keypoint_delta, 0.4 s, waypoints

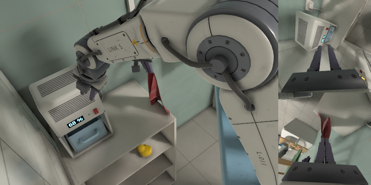R -28 580 705, 17 93 33, -94 5 33, 2. L -215 447 458, -38 86 34, 78 50 -38, 21. Camera 1737, -9 71 70, 99 12 0

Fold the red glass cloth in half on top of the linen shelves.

R496448510475512472463512459 L536569534484477543479473517
